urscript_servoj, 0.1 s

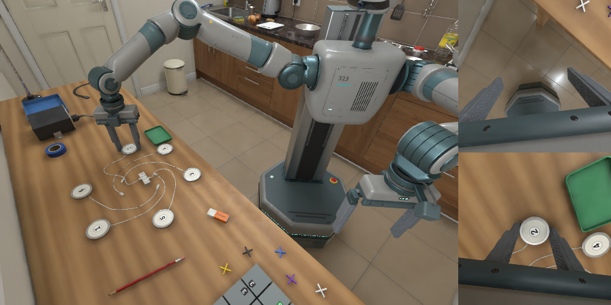R joints -3 117 -37 72 132 -66 -46, 350 -837 16, 0 0 -100, -18 98 0, 59. L joints 100 -2 -87 63 97 -97 67, 657 -107 72, 0 0 -100, 0 -100 0, 128. Torso joints 523. Camera 974 -422 574, -75 -5 -66, -8 100 1
servoj([-0.0522, 2.0491, -0.6483, 1.2599, 2.3091, -1.1499, -0.8049]) # right
rq_move(138) # right
servoj([1.7378, -0.0415, -1.5168, 1.1066, 1.6986, -1.6853, 1.1607]) # left
rq_move(0) # left
set_torso([0.523])

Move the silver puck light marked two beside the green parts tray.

servoj([-0.0349, 2.0867, -0.6355, 1.2428, 2.3279, -1.2053, -0.8160]) # right
rq_move(158) # right
servoj([1.7378, -0.0400, -1.5165, 1.1089, 1.6988, -1.6851, 1.1614]) # left
